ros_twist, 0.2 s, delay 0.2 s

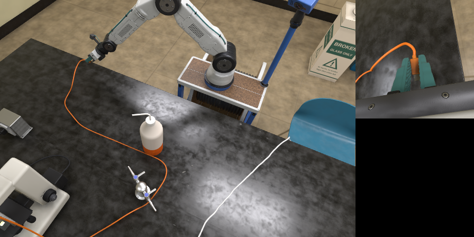R 489 -790 884, 24 -71 -67, -97 -14 -20, 15. Camera 1267 132 1910, -51 -20 -83, -43 90 4

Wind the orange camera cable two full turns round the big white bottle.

twist: {linear: {x: 0.041, y: 0.299, z: 0.003}, angular: {x: 0.06, y: 0.01, z: 0.24}}
gripper: {position: 0.000}
